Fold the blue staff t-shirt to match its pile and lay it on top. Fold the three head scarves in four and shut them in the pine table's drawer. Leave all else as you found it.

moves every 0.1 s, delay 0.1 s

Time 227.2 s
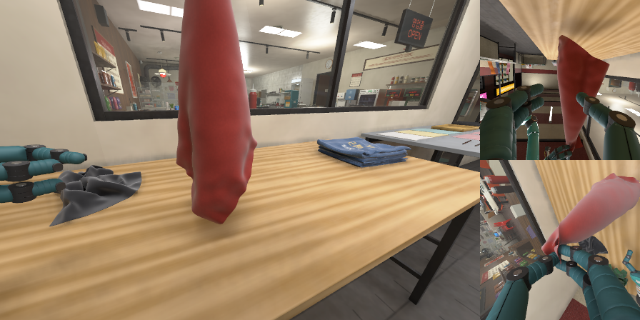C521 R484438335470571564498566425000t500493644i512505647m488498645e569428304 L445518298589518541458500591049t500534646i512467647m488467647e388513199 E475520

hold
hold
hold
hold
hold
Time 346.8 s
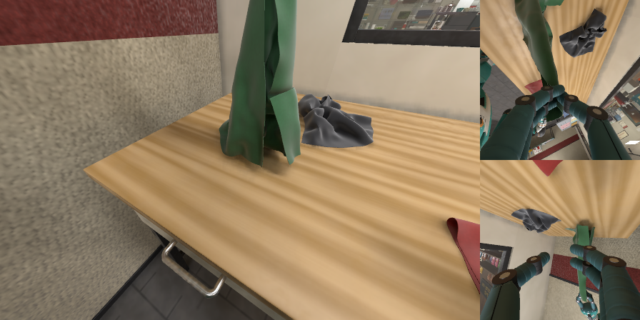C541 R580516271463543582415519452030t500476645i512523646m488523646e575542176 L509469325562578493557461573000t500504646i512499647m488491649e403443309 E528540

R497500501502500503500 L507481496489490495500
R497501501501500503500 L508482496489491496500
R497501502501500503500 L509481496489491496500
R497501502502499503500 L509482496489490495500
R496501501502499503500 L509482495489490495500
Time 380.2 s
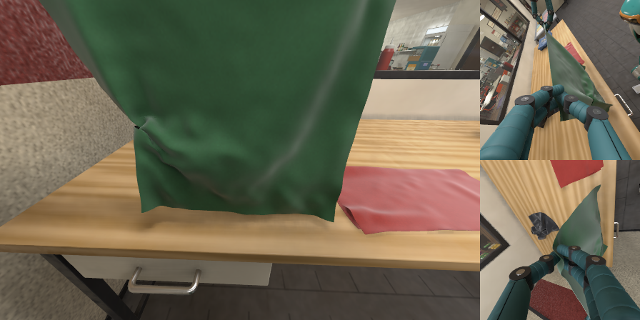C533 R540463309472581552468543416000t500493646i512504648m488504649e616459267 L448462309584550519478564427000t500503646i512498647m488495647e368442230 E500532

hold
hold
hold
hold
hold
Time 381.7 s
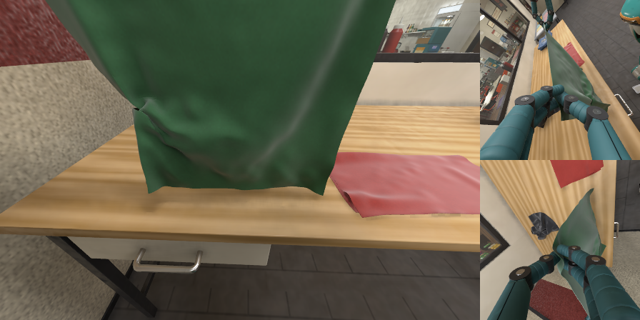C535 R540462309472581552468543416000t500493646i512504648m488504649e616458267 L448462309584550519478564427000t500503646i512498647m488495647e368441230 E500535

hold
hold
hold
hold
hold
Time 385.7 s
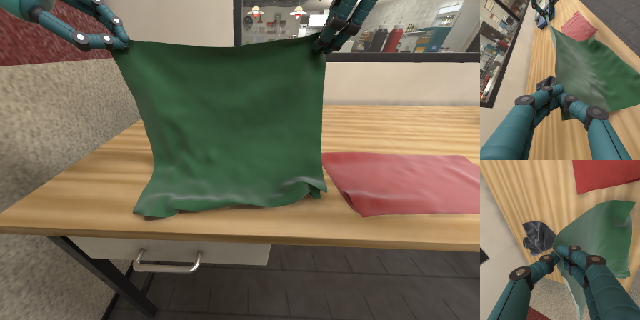C535 R539498342481587546484544412000t500493646i512504647m488504649e608473274 L448498341580554527482565426000t500503646i512498647m488495647e376456254 E500535

R500516519502499499500 L500516518
R500517518501499499500 L500517518500499501500
R500517519501499499500 L500517519500498501500
R499517519502498500500 L500517519500498502500
R500517518 L500517518
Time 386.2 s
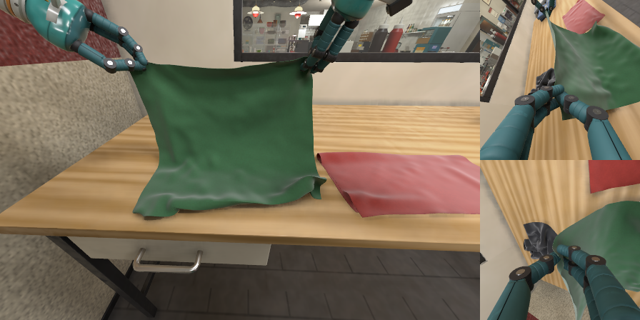C535 R539507352482586548487546412000t500493646i512504647m488504649e604477276 L448507352578555529482565426000t500503646i512498647m488495647e382461262 E500535

R500517518501499499500 L500518518500499501500
R500516518501499499500 L500517518500498501500
R500512514502499499500 L500513514
R500508509 L500508509501499501500
R500503504 L500503504
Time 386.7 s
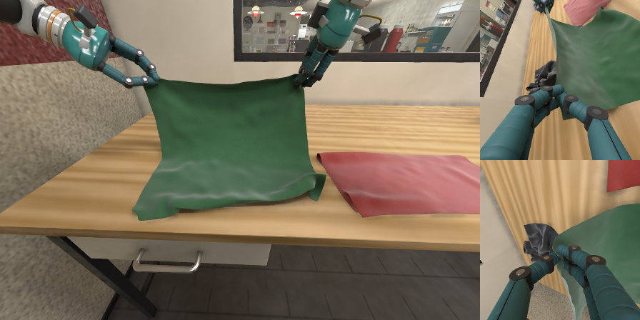C535 R539516361482585549489548413000t500493646i512504647m488504649e600481278 L448515361576557531482564426000t500503646i512498647m488495647e389467270 E500535

hold
R500500500
hold
hold
hold
L500500500
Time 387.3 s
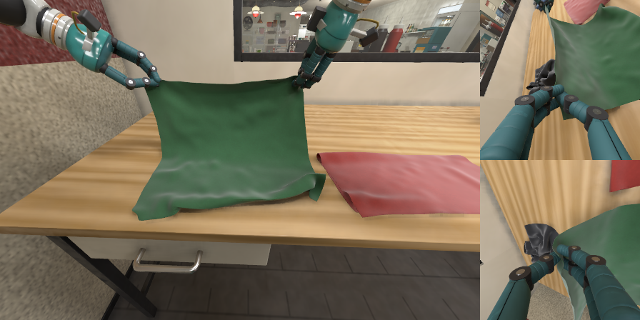C535 R539516362482585550489548413000t500493646i512504647m488504649e599481279 L448516361576557532482565426000t500503646i512498647m488495647e390468271 E500535

hold
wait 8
R500496497 L499497497
R499492494 L499492494500501500500
R499486489499501501500 L499486489
R499483485 L498482485499501499500
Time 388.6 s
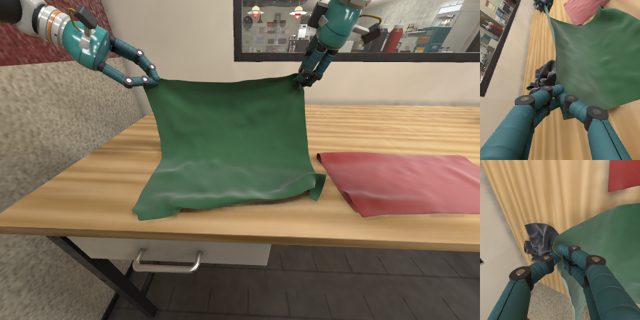C535 R539514361482585550489549413000t500493646i512504647m488504649e600481278 L448514360576557531482565426000t500503646i512498647m488495647e389467269 E500535

R499481483499501501500 L498480484499501498500
R498481482499501501500 L499481483
R499481483499501501500 L498481483500501499500
R499482483499501501500 L498481483500502499500
R499482482 L499481483
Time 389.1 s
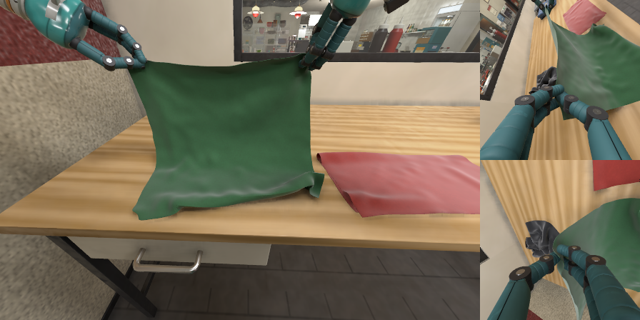C535 R538504351481585549486547413000t500493646i512504647m488504649e604477277 L447504351577556530482565426000t500503646i512498647m488495647e382460262 E500535

R499482482499501501500 L499481482499502499500
R499482482499501501500 L498482482
R499482482499501500500 L498482482500501498500
R498482481499501501500 L499482482500501498500
R499483481499502501500 L498482482
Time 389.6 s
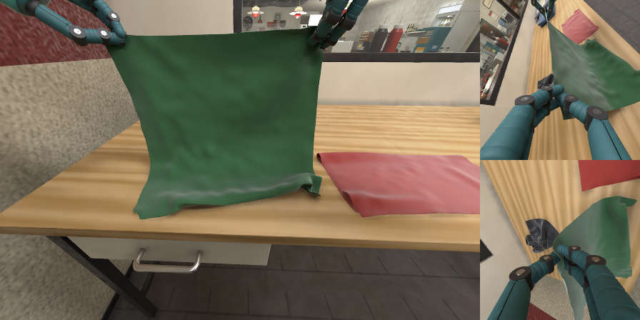C535 R537494341480585548484546413000t500493646i512504647m488504649e607472275 L446494341579554528482565426000t500503646i512498647m488495647e376454254 E500535

R499483481499502501500 L499482481500502499500
R499482481 L499482481500503499500
R499483482500501502500 L498483482
R499483482500502502500 L498482482500502499500
R499483481500502502500 L499482482500503499500
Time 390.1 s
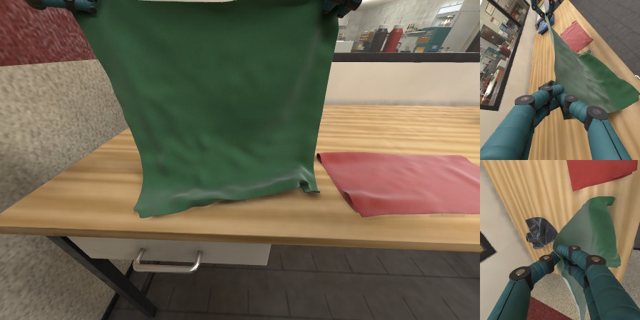C535 R537484331479585549480545413000t500493646i512504647m488504649e610467274 L445484331581553525480565426000t500503646i512498647m488495647e372449246 E500535

R499483481500501502500 L499483482500503499500
R500483481500501502500 L499483481500502499500
R499484481500502502500 L499483480500502499500
R499484480500502502500 L499483480500503499500
R499485479500502502500 L499485480500503499500
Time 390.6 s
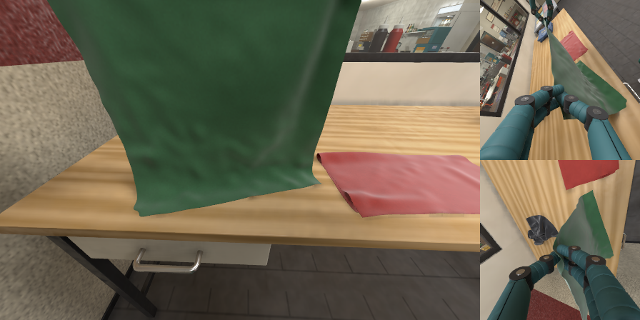C535 R536474319478584550475544414000t500493646i512504647m488504649e612461272 L444473319583551522478566428000t500503646i512498647m488495647e369445236 E500535

R500487479500502502500 L499487479
R500489478500501502500e506488493 L500487478500502499500
R499489477500500503500e509483489 L499488477500504500500
R499491476500500503500e509486489 L499491476500504500500
R500493476500500503500 L499493477500504500500
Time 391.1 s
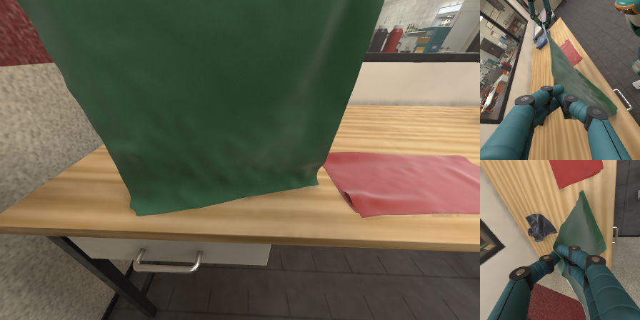C535 R536467307475582551471544415000t500493646i512504647m488504649e616455267 L444467306584551517475566429000t500503646i512498647m488495647e367442226 E500535

R500493476500499503500 L499493476500504500500
R500494476500498503500 L500493476500504500500
R500495475501498503500 L500494475500504500500
R500497475501499504500 L499496475500504500500
R500499475500499504500 L499498475499504500500
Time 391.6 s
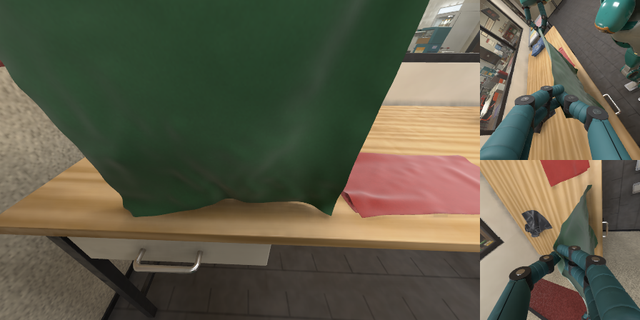C535 R535464294469580552470543415000t500493646i512504648m488504648e619453264 L444463294585551512471566431000t500503646i512498647m488495647e366441218 E500535

R500501475499498502500 L500501475499504500500
R501504476499497501500 L500503476500503500500
R501505482499498501500 L500504482500502500500
R500504489499499501500 L500504489500502500500
R500502495 L500502496
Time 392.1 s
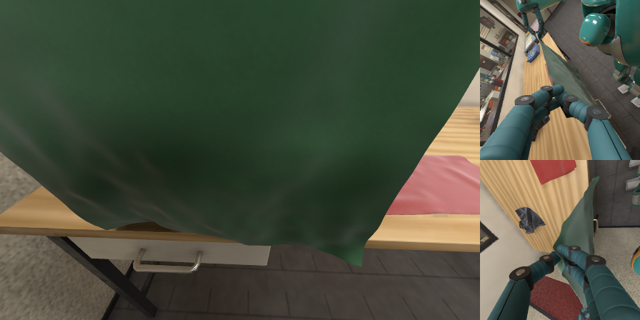C535 R535465281464579550471542414000t500493646i512504648m488504648e623452259 L444464281586551507467566432000t500503646i512498647m488495647e366439208 E500535

L500501499
hold
hold
hold
hold
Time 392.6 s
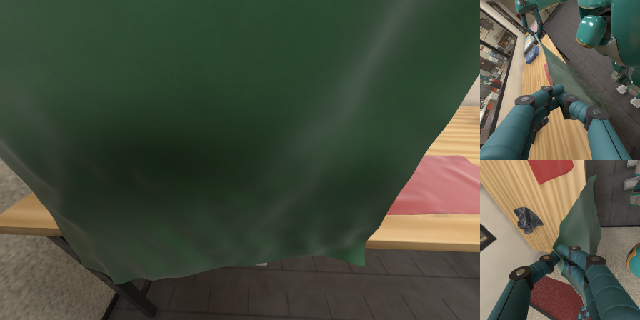C535 R535465280463579550471541414000t500493646i512504648m488504648e624452258 L444465280586551506466566433000t500503646i512498647m488495647e366439207 E500535

hold
hold
hold
hold
hold
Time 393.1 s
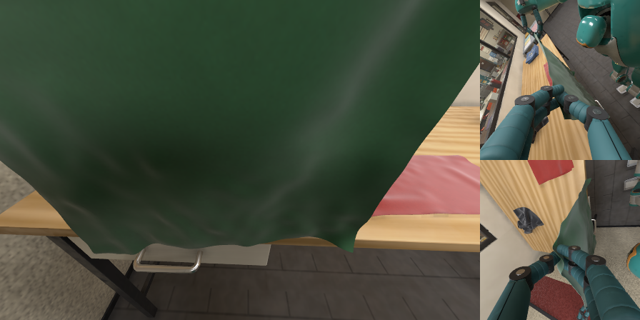C535 R535465280463579550471541414000t500493646i512504648m488504648e624452258 L444465280586551506466566433000t500503646i512498647m488495647e366439207 E500535

hold
hold
hold
hold
hold
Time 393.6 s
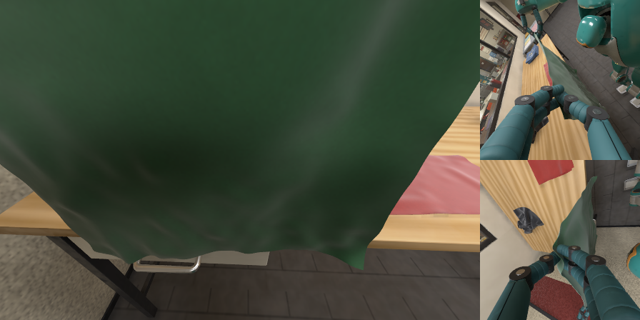C535 R535465280463579550471541414000t500493646i512504648m488504648e624452258 L444465280586551506466566433000t500503646i512498647m488495647e366439207 E500535

hold
hold
hold
hold
hold
